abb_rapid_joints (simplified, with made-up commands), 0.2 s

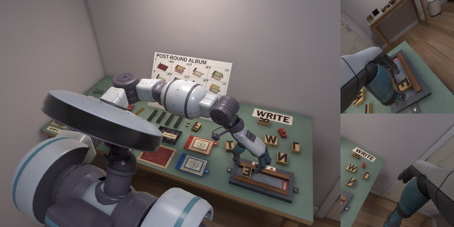R joints 81 87 -8 109 -93 90 -161, 605 -558 300, 0 0 -100, 100 0 0, 119, tips 21 -14 152, 30 130 154, 6 130 155. L joints 125 16 -85 111 83 -58 11, 555 -250 67, 2 0 -100, -6 100 0, 53, tips 22 -21 153, 30 -95 155, 6 -94 155. Torso joints 274. Camera -74 -317 817, 65 42 -64, 50 -86 -6
T_ROB_R: MoveAbsJ [80.5,87.4,-8.1,108.7,-92.8,89.9,-161.0], v10, fine, tool0;
T_ROB_R: g_MoveTo 119.0;
T_ROB_R: Set_thumb [21.3,-13.6,151.9];
T_ROB_R: Set_index [29.9,129.6,153.6];
T_ROB_R: Set_middle [5.7,130.2,154.5];
T_ROB_L: MoveAbsJ [125.5,16.0,-85.5,111.5,83.0,-57.8,10.6], v10, fine, tool0;
T_ROB_L: g_MoveTo 52.9;
T_ROB_L: Set_thumb [21.7,-21.4,152.9];
T_ROB_L: Set_index [29.7,-94.8,154.5];
T_ROB_L: Set_middle [5.8,-94.5,154.6];
Set_torso [274.0];

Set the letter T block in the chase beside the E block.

T_ROB_R: MoveAbsJ [80.8,87.0,-8.1,108.7,-93.1,90.3,-160.9], v10, fine, tool0;
T_ROB_R: Set_thumb [21.2,-13.5,151.9];
T_ROB_L: MoveAbsJ [126.4,18.4,-84.4,111.3,83.7,-58.9,12.2], v200, fine, tool0;
T_ROB_L: g_MoveTo 53.9;
T_ROB_L: Set_thumb [21.7,-20.4,152.9];
T_ROB_L: Set_index [29.7,-94.5,154.5];
T_ROB_L: Set_middle [5.8,-95.0,154.6];
